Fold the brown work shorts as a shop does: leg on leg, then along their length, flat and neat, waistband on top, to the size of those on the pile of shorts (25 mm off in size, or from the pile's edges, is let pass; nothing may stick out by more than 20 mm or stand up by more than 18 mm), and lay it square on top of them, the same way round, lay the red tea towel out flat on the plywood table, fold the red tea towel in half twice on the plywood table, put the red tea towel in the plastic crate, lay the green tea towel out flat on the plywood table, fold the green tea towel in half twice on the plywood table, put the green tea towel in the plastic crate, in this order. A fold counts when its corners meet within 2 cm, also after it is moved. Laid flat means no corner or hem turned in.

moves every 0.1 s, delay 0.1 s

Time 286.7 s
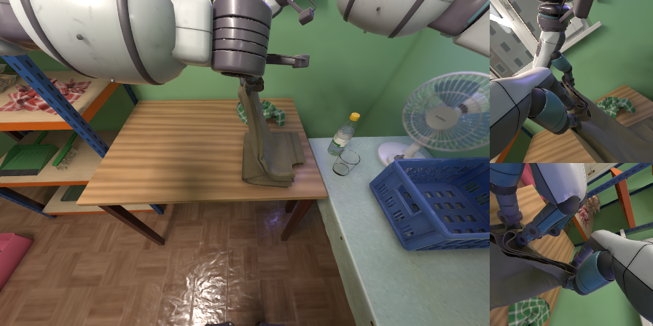C551 R503554402498588547400499498000t525544655i530565655m511561655e619522314 L504560369500591541502541409000t522456654i531436655m505441653e389511314 E500552

hold
hold
hold
hold
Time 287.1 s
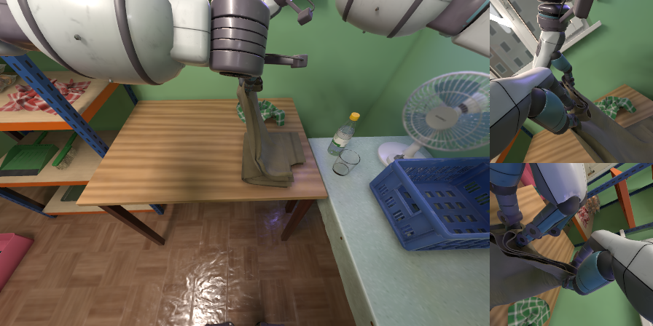C551 R502554402498588547400499498000t525544655i530565655m511561655e618522314 L503560369500591541502541409000t522456654i531436655m505441653e388511314 E500552

hold
hold
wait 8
R497503500 L497503500
R494508500 L494506500
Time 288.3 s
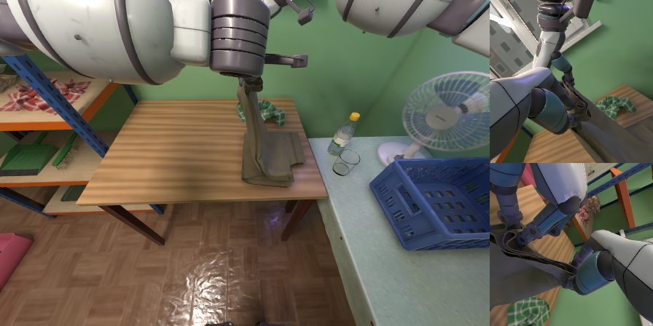C551 R502554402498588547400499498000t525544655i530565655m511561655e618522314 L503560369500591541502541409000t522456654i531436655m505441653e388511314 E500552

R491513501499500499500 L490511501
R489516502 L488513502500500501500
R488518502 L488516502
R489519501 L489516501
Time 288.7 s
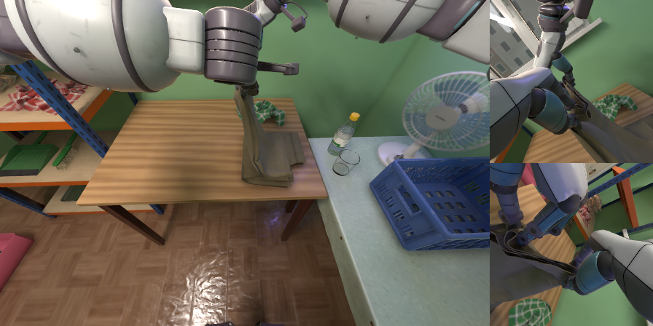C551 R499559403499588547400500498000t525544655i530565655m511561655e616524316 L500564369499591541502541409000t522456654i531436655m505441653e385514313 E500552

R492518501 L491516501e494509497
R493518501e496505503 L492516501e493507496
R493519500 L493517501e496509498
R493516501 L493516501501500500500e496509498
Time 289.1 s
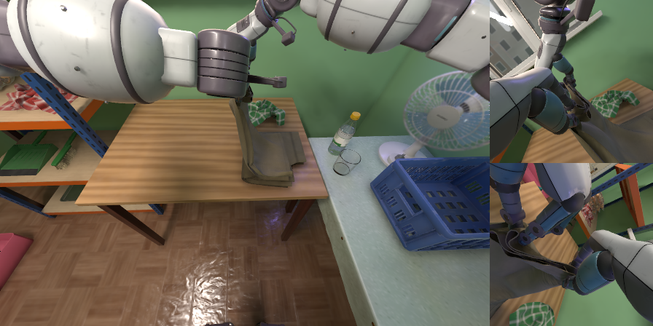C551 R496567403499589546400500498000t525544655i530565655m511561655e613527317 L496570369499592540502540409000t522456654i531436655m505441653e382517311 E500552

R494522500 L494520499e496511499
R495516502 L496515501e497507499
R497514500 L497513500
R498510500 L498509500
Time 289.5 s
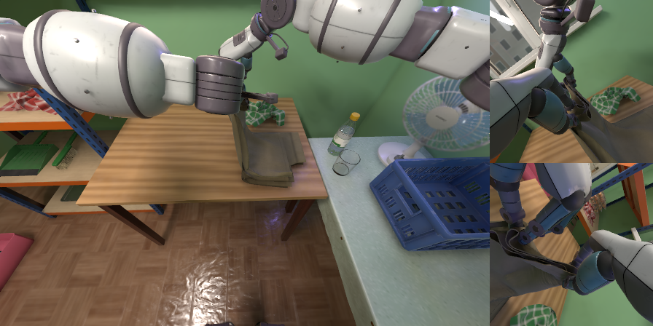C551 R493574403499588547400500498000t525544655i530565655m511561655e612530319 L494578370499591541502541409000t522456654i531436655m505441653e380521311 E500552

R499503500
R500502499 L500501500
hold
hold
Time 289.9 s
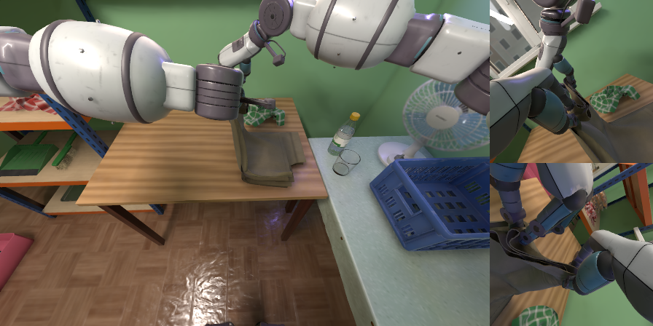C551 R493577403499588547400500498000t525544655i530565655m511561655e612531319 L493580370499591541502541409000t522456654i531436655m505441653e380523311 E500552

hold
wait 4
R504504501 L504504500
R509510501 L509509500
R515516502 L515515501499500501500
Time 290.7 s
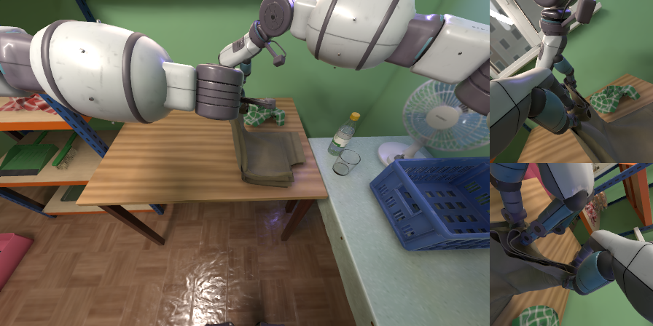C551 R493577403499588547400500498000t525544655i530565655m511561655e612531319 L494580370499591541502541409000t522456654i531436655m505441653e381523311 E500552

R518519502 L520517502e522507514
R521520502 L522519502500500503500e525506516
R522520501 L522519501500500504500e527506516
R522520501 L523518500500500504500e529507516
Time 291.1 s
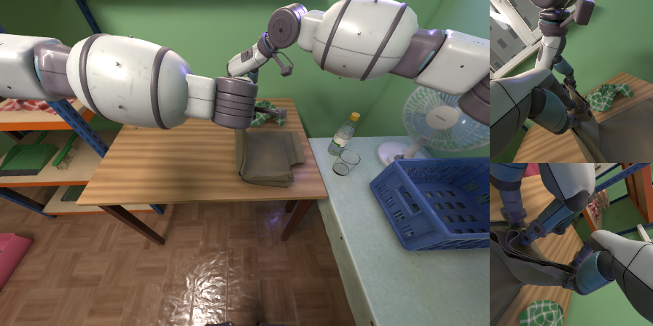C551 R499583404499588547400500498000t525544655i530565655m511561655e617536316 L500586371498592540502540408000t522456654i531436655m505441653e388526316 E500552

R522518501 L523517501500500504500e530506515
R522519501 L524519501500501505500e532507515
R523518502 L524517502500500505500e532507514
R523518502 L524517501500500505500e532508513
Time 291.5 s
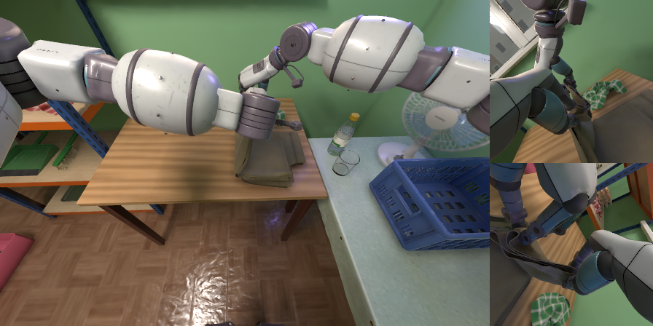C551 R509593405499588547400500498000t525544655i530565655m511561655e622540312 L510595371492591540499540408000t522456654i531436655m505441653e401529323 E500552

R523516501 L524516501500500504500e531507511
R523518500 L523518501500500505500e533508511
R523517501 L524517501500500505500e532508510
R523519501 L524518501500500505500e532509509
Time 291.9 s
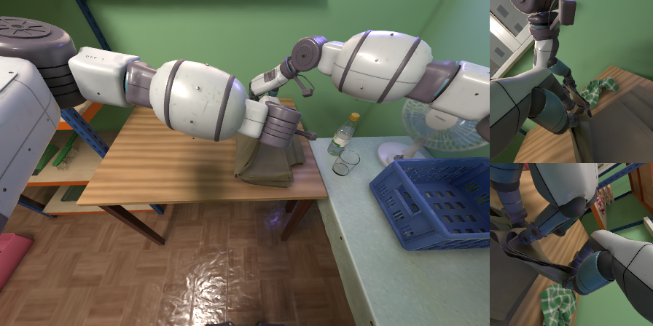C551 R518600405499588547400500498000t525544655i530565655m511561655e627544308 L519602372486591540496540408000t522456654i531436655m505441653e414532328 E500552

R523517502 L524516501501500504500e531508507
R522518501 L524518501500501505500e532509506
R523518501 L523518501500501505500e532509505
R522519500 L523518501500500506500e533508505
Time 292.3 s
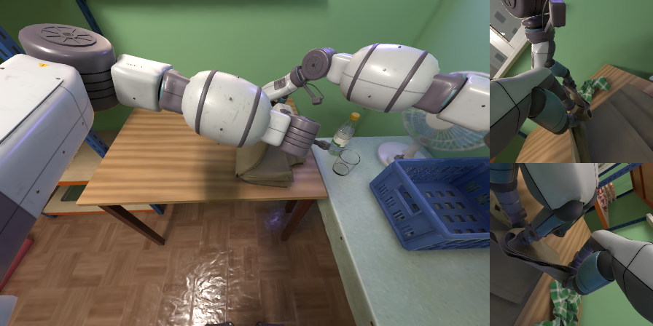C551 R528607406499588547400500498000t525544655i530565655m511561655e632548304 L529609372480589540494539408000t522456654i531436655m505441653e427536331 E500552

R522518501 L523518501500500506500e534508504
R522519501 L524518501500500506500e534511502
R522518502 L523518501500500505500e533510501
R522518501 L523518500500500505500
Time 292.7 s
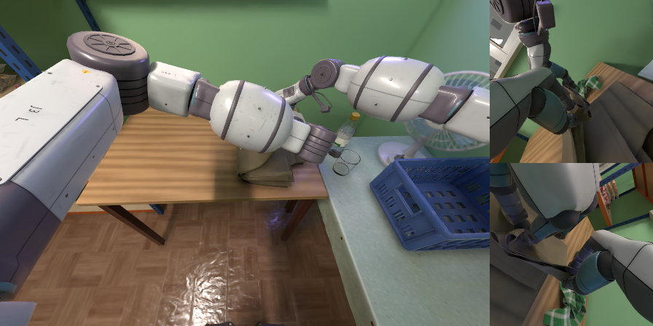C551 R537615406499588547400500498000t525544655i530565655m511561655e635551300 L538617373472587540490538408000t522456654i531436655m505441653e441540333 E500552

R522520500 L522518500500500506500
R521517501 L521516501500500506500
R518516501e505505494 L519515501500501505500
R514512501 L515512501500501503500
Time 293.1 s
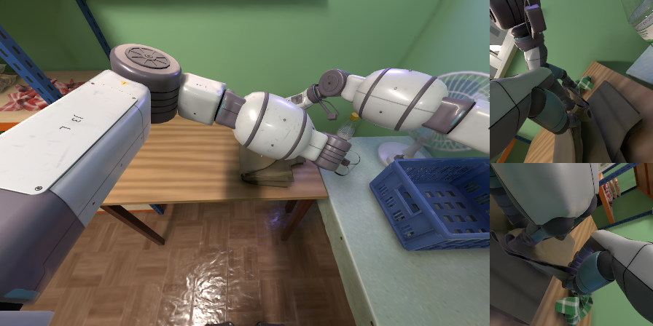C551 R545622407499588547400500498000t525544655i530565655m511561655e638556297 L546624373465585539488537408000t522456654i531436655m505441653e454544333 E500552

R510508501 L511508500500501502500e512511498
R505504500 L505504500500500501500e505510498
hold
R500500500
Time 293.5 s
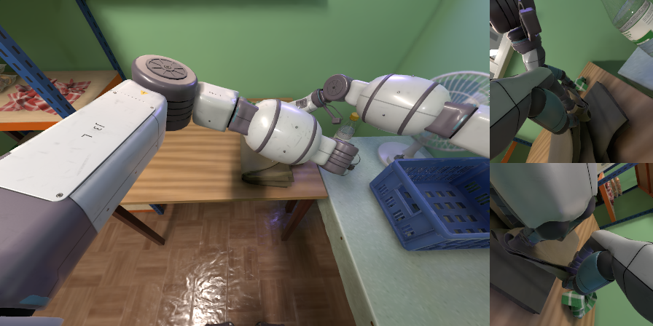C551 R550626407499588547400500498000t525544655i530565655m511561655e639557295 L551628373462584539486536408000t522456654i531436655m505441653e460549332 E500552

hold
hold
hold
R501501500 L501500500
R503502500 L502501500500501501500e502504500
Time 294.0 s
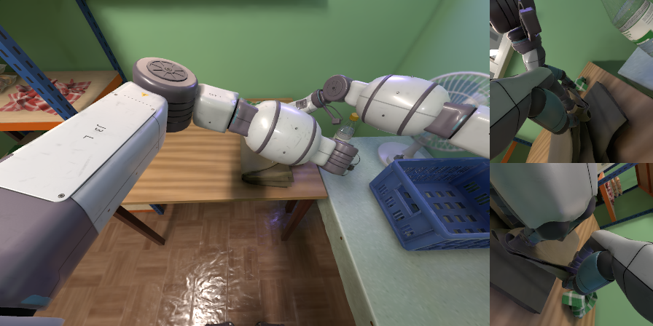C551 R550626407499588547400500498000t525544655i530565655m511561655e639557296 L551628373462584539486537408000t522456654i531436655m505441653e460549332 E500552

R505503500500500499500 L503503500500501502500e502509499
R505503500500501499500 L504504500500501502500e502510499
R505502501 L504503500501501502500e502506499
R504505500500501499500 L503503500e502506499
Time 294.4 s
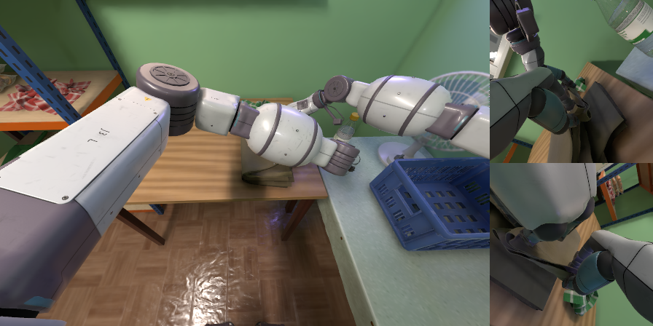C551 R552627407500588547400501499000t525544655i530565655m511561655e640557295 L552628373461583540484536408000t522456654i531436655m505441653e460551331 E500552

R505504500 L503503501500501501500e502505499
R504504500501501499500 L503503501500501501500e502505499
R505504500 L503504500500502502500e502506499
R504504500500501499500 L504504500e502507498
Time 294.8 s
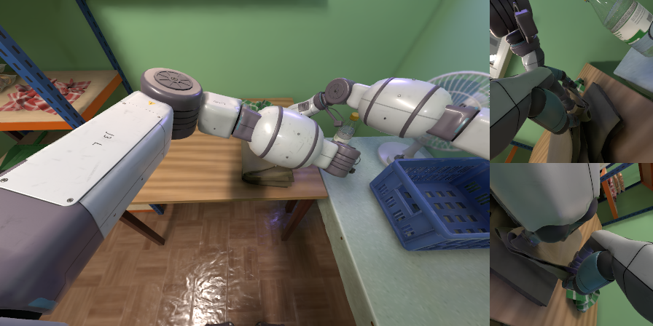C551 R554629407502588547400502500000t525544655i530565655m511561655e640557294 L554630374460582541482537409000t522456654i531436655m505441653e461553331 E500552

R504504500 L504504500500501502500e502507498
R504504501500501499500 L503504500500501502500e503507498
R504505500 L503505499
R504503501500501499500 L503504500501501501500
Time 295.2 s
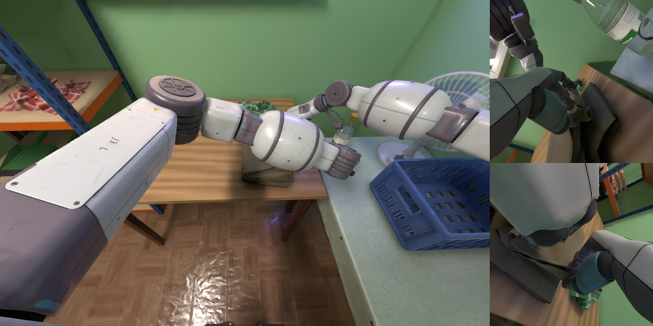C551 R555631407503588547400503501000t525544655i530565655m511561655e641557294 L555632374458581541479536409000t522456654i531436655m505441653e463557330 E500552

R504505500500501499500 L504504500e503506499
R504505500 L503505500500501501500e502509498
R503505500500500499500 L503505500e502509498
R503504501 L503504501500500502500e503507498
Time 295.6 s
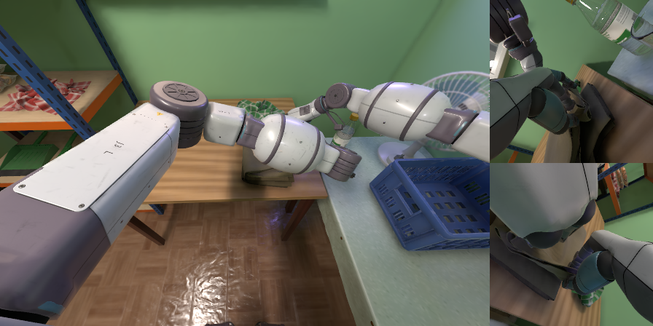C551 R557633407505588547400504502000t525544655i530565655m511561655e641558294 L556633374458580542478536409000t522456654i531436655m505441653e464559330 E500552

R503507499500500499500 L504505500e504508498
R503506500500500499500 L504505500e503508498
R503505500500500498500 L503504500500501501500e502507498
R503506500 L502505500e502510497
